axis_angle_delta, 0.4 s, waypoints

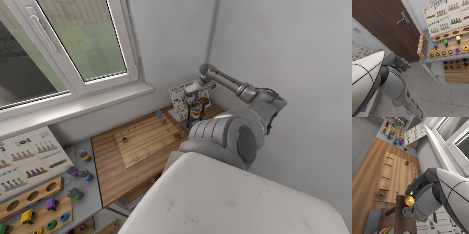R 256 -710 277, 0 -1 -100, 84 55 0, 30, tips 15 27 134, 27 73 136, 6 73 135, -11 43 64. L 451 510 373, 0 0 -100, -100 0 0, 104, tips 9 10 133, 25 -112 135, 6 -113 135, -11 -113 131. Base. Head -66 44. Camera 84 -76 775, 29 -66 -70, -91 -40 0

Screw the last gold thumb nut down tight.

right position: 0.2 0.0 0.1; rotation: 0.00 0.01 1.00 45.4; gripper: 2.2; thumb: 0.1 0.5 0.0; index: -0.1 -0.4 0.0; middle: 0.1 -0.4 0.0; ring: 0.0 0.0 0.7
left position: 0.0 0.0 0.0; rotation: -0.89 0.40 0.22 0.1
